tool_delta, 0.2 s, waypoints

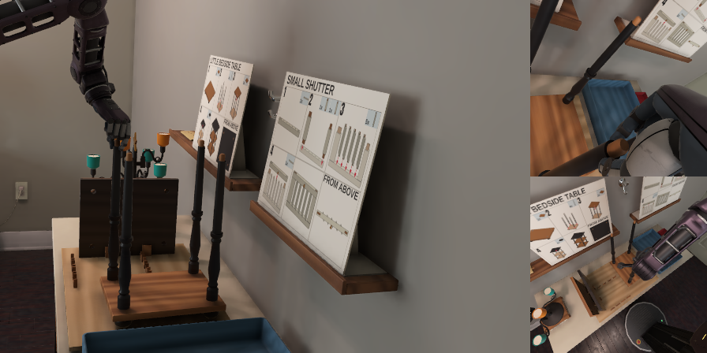R -344 291 1437, 0 100 0, 87 0 -50, 6, tips 12 27 104, 13 53 105, 6 37 53, -8 34 48, -18 34 44. Base. Camera 707, 2 23 97, 100 -9 0

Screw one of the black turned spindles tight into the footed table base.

R500501500500500499494t501503499i500497500m500500501r500501499l500500500 B500500500
